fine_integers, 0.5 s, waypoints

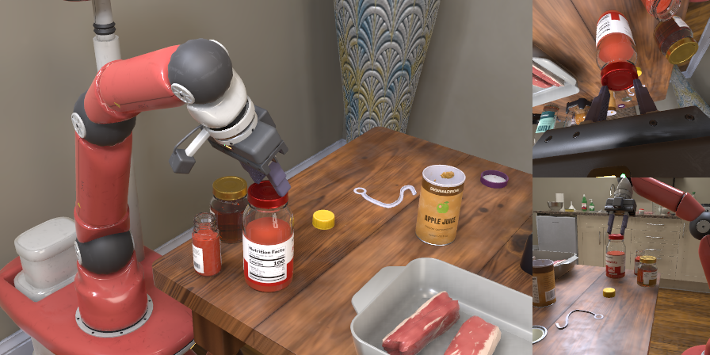R 507 2 178, 6 50 -87, -99 11 0, 40. Camera 1038 -619 649, -57 66 -50, 76 65 -1
50712,210,17807,-18075,20181,4836,4033

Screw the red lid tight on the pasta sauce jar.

50894,140,17144,-12632,23464,3445,4031
